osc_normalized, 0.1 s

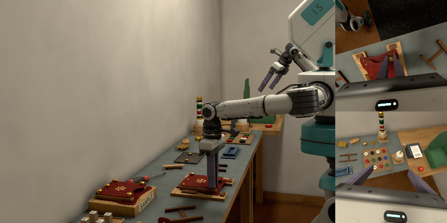R 462 -329 1132, 57 -3 -82, -6 -100 0, 128. L 286 558 886, 1 0 -100, -18 98 0, 17. Base. Camera -331 1575 1338, 61 -77 -16, -79 -62 -4

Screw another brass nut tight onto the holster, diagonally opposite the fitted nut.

[0.000, 0.000, 0.000, 0.000, 0.000, 0.000, -1.00, 0.000, 0.000, 0.000, 0.000, -0.001, -0.009, 0.89, 0.000, 0.000, 0.000]
